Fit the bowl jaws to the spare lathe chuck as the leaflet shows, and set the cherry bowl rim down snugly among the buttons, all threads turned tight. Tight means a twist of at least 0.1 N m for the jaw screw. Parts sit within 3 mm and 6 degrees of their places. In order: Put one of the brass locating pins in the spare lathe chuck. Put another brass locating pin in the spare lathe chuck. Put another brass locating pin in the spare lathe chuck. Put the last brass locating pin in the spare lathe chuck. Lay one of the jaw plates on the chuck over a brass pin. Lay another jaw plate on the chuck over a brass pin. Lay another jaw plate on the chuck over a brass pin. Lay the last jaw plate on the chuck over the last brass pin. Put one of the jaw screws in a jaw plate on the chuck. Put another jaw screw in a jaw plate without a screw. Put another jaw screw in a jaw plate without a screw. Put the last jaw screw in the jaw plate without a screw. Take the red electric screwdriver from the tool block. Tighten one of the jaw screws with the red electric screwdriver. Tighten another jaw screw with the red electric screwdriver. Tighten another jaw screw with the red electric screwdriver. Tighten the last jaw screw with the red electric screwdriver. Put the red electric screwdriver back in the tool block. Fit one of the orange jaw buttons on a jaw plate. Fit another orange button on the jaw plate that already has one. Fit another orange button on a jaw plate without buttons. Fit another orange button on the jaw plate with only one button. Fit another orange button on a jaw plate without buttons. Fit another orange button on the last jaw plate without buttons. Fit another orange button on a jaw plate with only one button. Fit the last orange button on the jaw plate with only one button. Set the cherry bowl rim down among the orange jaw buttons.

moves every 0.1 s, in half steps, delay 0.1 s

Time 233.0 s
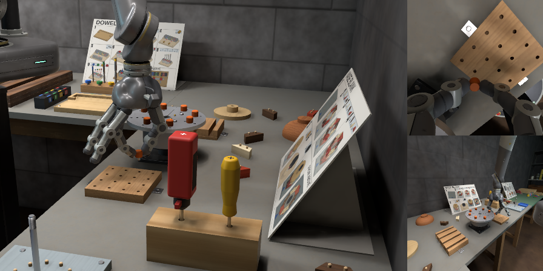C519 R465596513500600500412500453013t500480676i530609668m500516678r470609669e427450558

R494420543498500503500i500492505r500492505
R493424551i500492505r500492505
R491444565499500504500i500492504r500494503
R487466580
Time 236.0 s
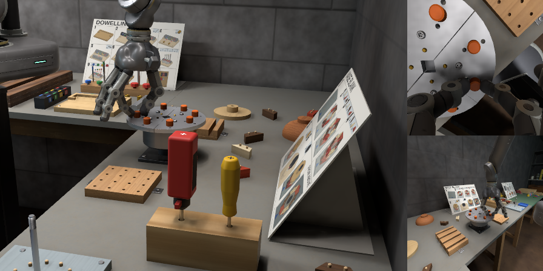C519 R459584547496600498412496453014t500480676i530595676m500517678r470595676e407439579

Rt500496500m500503499
Rt500495500m500503499
Rt500495501
Rt500495500
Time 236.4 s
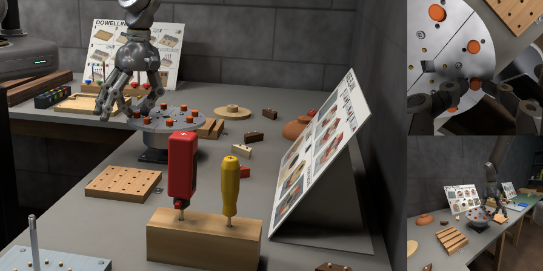C519 R459584547496600498412496453021t500477675i530595676m500521677r470595676e407439579

R500494500t500496501
R500484500t500496501
R506472502500498500500t500500501i500512494m500501501r500512494
R515464506498494499500t500501500i500517491r500517491
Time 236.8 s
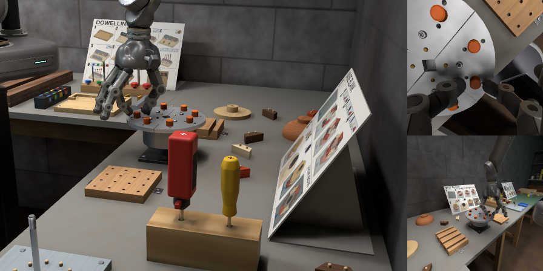C519 R460582547496600498412496452025t500473676i530595676m500522677r470595676e404438579

R536466516500488497500t500492500i500520487m500510501r500520488
R557476526500480497500t500483500i500515490m500518500r500516489
R580488535498474496500t500483500i500513490m500518500r500513490
R596498541497470493500i500508493
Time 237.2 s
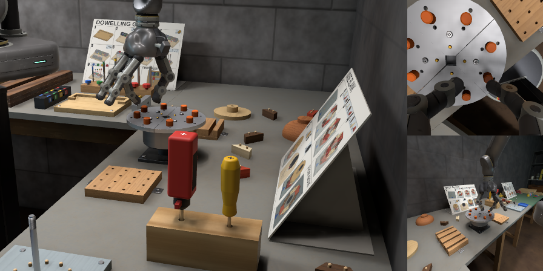C519 R470575552499600497418498442047t500464676i530618663m500534678r470618663e405439581

R601502545499468492500i500504496r500505496
R602506543500468490500i500504496
R602508546498470489500i500505496r500501499
R604510547497470488500e543542523
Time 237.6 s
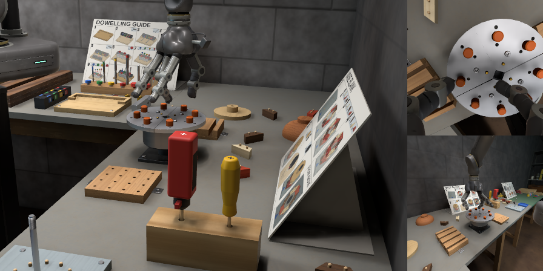C519 R492576562505600496435500424063t500456676i530620661m500542678r470624657e415447585

R604512547498470486500i500504496
R604514547498470486500
R605514546497470483500i500501499
R606512548497470483500
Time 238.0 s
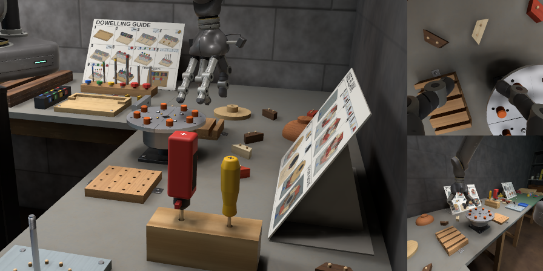C519 R516579573515599495455503411063t500456676i530624657m500542678r470624657e425458589

R604512547496470482500
R603512544497470480500
R603512544498470479500
R605510543496472478500
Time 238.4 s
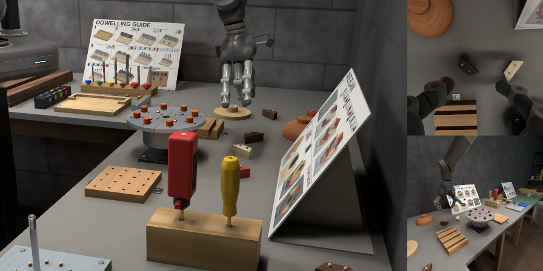C519 R540581583527596497477504403063t500456676i530625657m500542678r470624657e435470589

R605512543495472477500
R605512543497470476500
R601516541497470476500
R596522537497474476500
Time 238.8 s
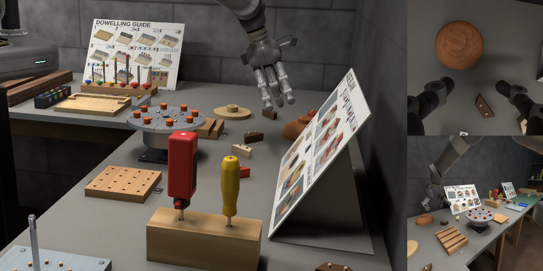C519 R563584594542591502500502400063t500456676i530625657m500542678r470624657e444485587

R580528535501478478500
R560534526503482482500
R536534511502490487500
R518526503
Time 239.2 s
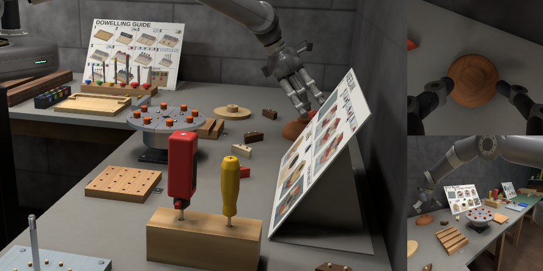C519 R579591601552585508516500401063t500456676i530625657m500542678r470624657e451500583

R506516502501498496500
R500508500
hold
R500500500
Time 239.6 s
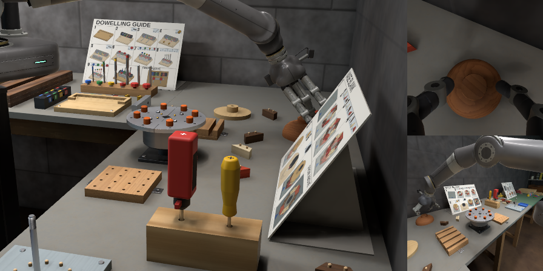C519 R580594601554584509517500401063t500456676i530625657m500542678r470624657e451502583

hold
hold
hold
R498508499
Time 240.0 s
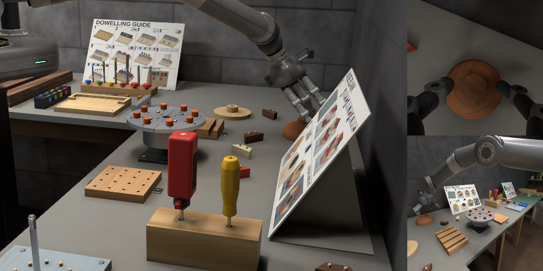C519 R580594601554584509517500401063t500456676i530625657m500542678r470624657e451502583

R498520499
R498526499
R500524500
R500522500
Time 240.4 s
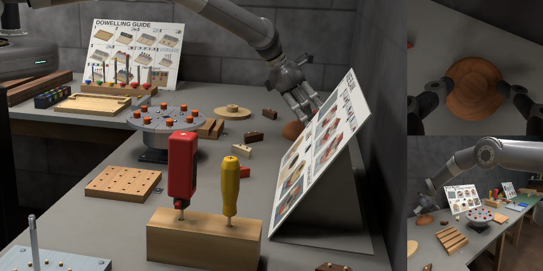C519 R580599601554584509517500401063t500456676i530625657m500542678r470624657e451504583

R500518500t500505500m500496500
R500508500m500495500
Rt500505500m500495500
Rt500506500m500495500
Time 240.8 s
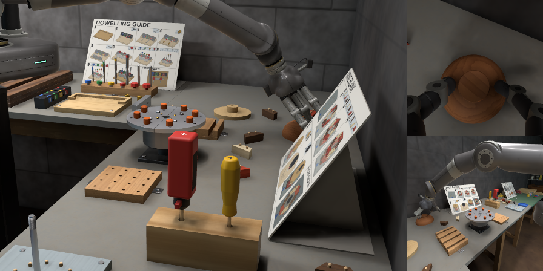C519 R580602601554584509517500401056t500460676i530625657m500539678r470624657e452506583

Rt500506500m500494500
Rt500506500
Rt500506499m500494499
Rt500501499m500494499
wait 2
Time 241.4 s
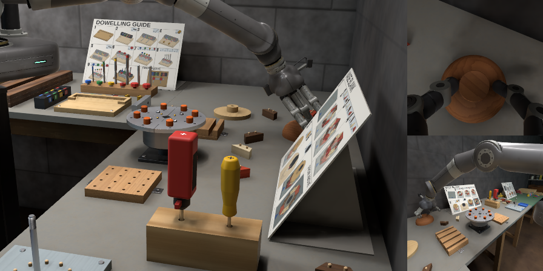C519 R580601601554584509517499401050t500462676i530625657m500536678r470624657e452506583

Rm500494500
R499502502502500501500t500501500
hold
Rt500507499i500497502m500489497r500498502
Rt500515496i500493506m500478493r500494505
Rt500521494i500493506m500469489r500493506
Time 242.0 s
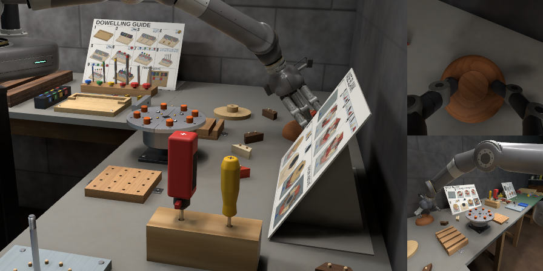C519 R580601601554584509517500401044t500464676i530622659m500531677r470622659e452506583

Ri500492506r500492506
R498502499t500520494i500492506m500473491r500492506
R498498499i500492506r500492506
R500490500i500492505r500492505
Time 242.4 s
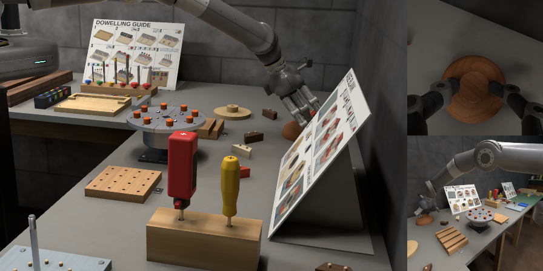C519 R580601601554584509517499401042t500465676i530614666m500530677r470614666e452506583

R500480500t500520494i500492505r500492505
R501464498i500492505r500492505
R497454498500498500500i500492505r500492505
R487446491500494500500i500492504
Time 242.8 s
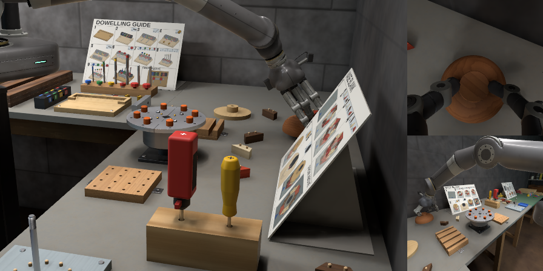C519 R580594601554584510517500402041t500465676i530603673m500530677r470603673e451501583

R477442484500488500500
R458442470500482500500
R436448459500476503500i500497501
R421450453500472503500
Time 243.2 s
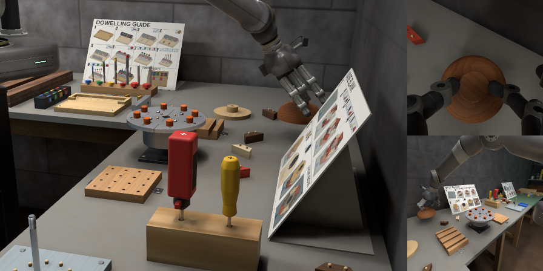C519 R570582595552584516530500405041t500465676i530596675m500530677r470600675e446480574

R413454450502470501500
R407460451502472501500
R404462451500476503500
R401464449500476503500
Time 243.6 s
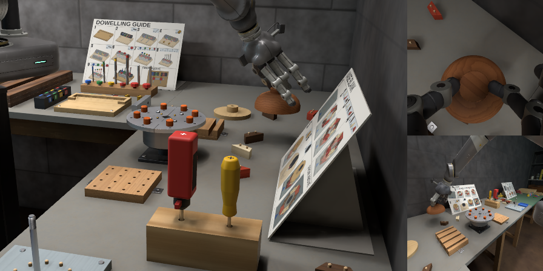C519 R550573584548583526549499413041t500465676i530595676m500530677r470600675e436459555

R398466447500478503500
R396468446500482503500
R395470447502484504500
R395474447502486504500
